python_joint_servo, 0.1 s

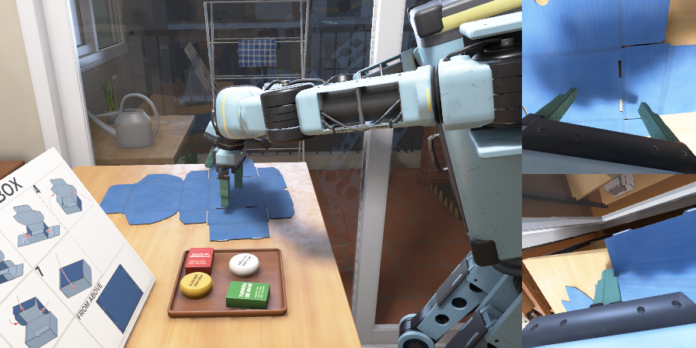R joints 77 26 -52 50 53 -58 -90, 715 -292 15, 47 12 -87, -84 -23 -49, 0. L joints 97 -7 -96 48 82 -78 59, 558 -53 36, 2 1 -100, -5 100 1, 110. Torso joints 461. Base. Camera 210 932 496, 25 -90 -37, -97 -26 -1
right.servo_j([1.348, 0.449, -0.900, 0.876, 0.933, -1.017, -1.563])
right.gripper.move(0.000)
left.servo_j([1.698, -0.131, -1.669, 0.831, 1.435, -1.369, 1.037])
left.gripper.move(0.110)
torso.move(0.461)
base.move(0.000, 0.000, 0.000)

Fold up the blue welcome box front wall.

right.servo_j([1.317, 0.501, -0.903, 0.977, 0.911, -1.082, -1.468])
left.servo_j([1.699, -0.132, -1.669, 0.830, 1.435, -1.370, 1.037])
